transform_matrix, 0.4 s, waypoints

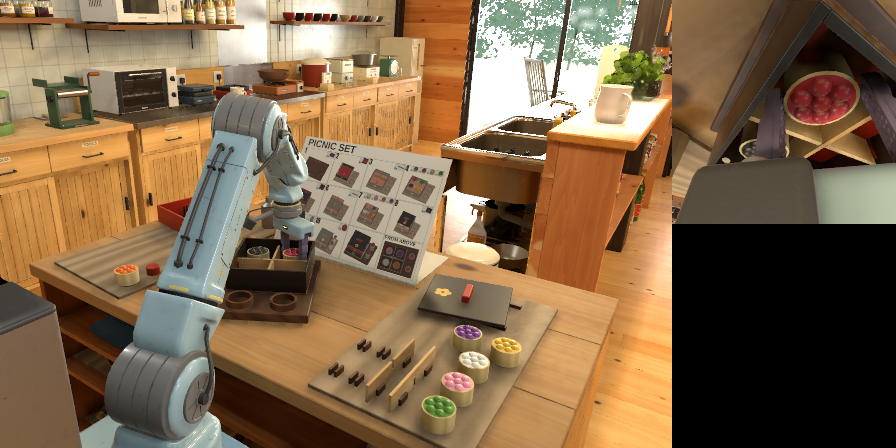R 580 211 58, 0 0 -100, -24 -97 0, 54. Base. Camera -305 -529 563, 77 53 -36, 57 -82 2
matrix: 0.970 -0.244 0.002 0.580 -0.244 -0.970 0.001 0.211 0.001 -0.002 -1.000 0.058; gripper: 0.054
base: 0.000 0.000 0.000

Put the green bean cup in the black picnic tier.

matrix: 0.970 -0.243 0.004 0.569 -0.243 -0.970 0.001 0.193 0.003 -0.002 -1.000 0.111; gripper: 0.061
